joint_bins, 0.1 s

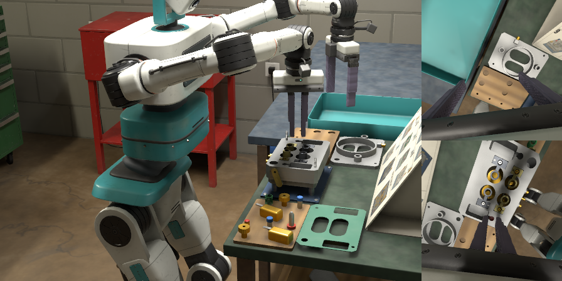R joints 110 7 -100 90 -71 83 -27, 414 31 114, 0 0 -100, -96 -30 0, 18. L joints 108 48 -96 94 103 -97 81, 483 261 148, 0 0 -100, 59 -81 0, 128. Torso joints 356. Base. Camera 826 -1628 794, -34 86 -38, 93 36 -4

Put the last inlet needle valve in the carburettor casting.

130 132 131 129 131 132 123 36 128 128 128 128 128 128 128 254 128 128 128 128
